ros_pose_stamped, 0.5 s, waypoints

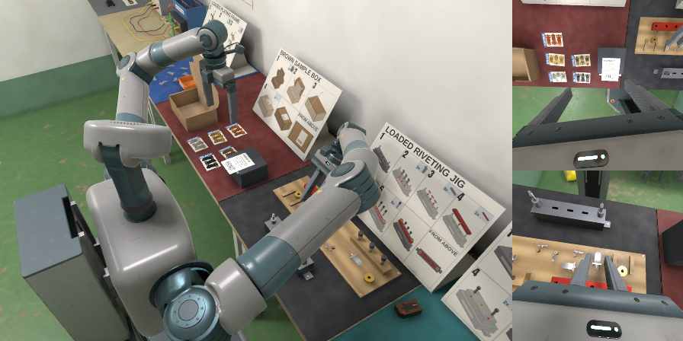R 557 84 873, -57 0 -82, 1 100 0, 32. L 424 411 1092, 0 0 -100, 16 -99 0, 128. Base. Camera 28 -600 1804, 33 66 -68, 87 -49 -4
right_pose: {position: {x: 0.5573, y: 0.0845, z: 0.8729}, orientation: {x: -0.005, y: -0.955, z: 0.000, w: 0.296}}
right_gripper: {position: 0.0321}
left_pose: {position: {x: 0.4244, y: 0.4113, z: 1.0917}, orientation: {x: 0.997, y: 0.082, z: 0.000, w: 0.000}}
left_gripper: {position: 0.1280}
base: {forward: 0.0000, left: 0.0000, turn_left: 0.000}

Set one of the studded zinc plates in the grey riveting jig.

right_pose: {position: {x: 0.5553, y: 0.0850, z: 0.8498}, orientation: {x: -0.007, y: -0.953, z: -0.003, w: 0.302}}
left_pose: {position: {x: 0.4245, y: 0.4112, z: 1.0916}, orientation: {x: 0.997, y: 0.082, z: 0.000, w: 0.000}}
base: {forward: 0.0000, left: 0.0001, turn_left: 0.000}
